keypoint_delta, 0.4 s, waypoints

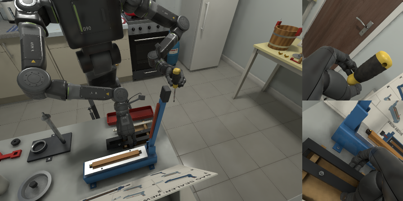R -106 634 424, 0 100 0, 30 0 -96, 52, tips 15 12 124, 24 80 125, 6 80 125, -10 42 56, -22 42 51. L 109 422 576, -4 20 -98, -100 0 4, 20, tips 15 -29 124, 24 -63 125, 6 -65 125, -10 -43 56, -22 -42 51. Base. Camera 659, -1 68 74, 100 1 0

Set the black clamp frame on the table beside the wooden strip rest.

R500500500504499488496499512t500499500i500500500m500500500r500499501l501499500 L500500500514500500486500501t503483495i499507498m500507498r500500500l501500500 B500500500
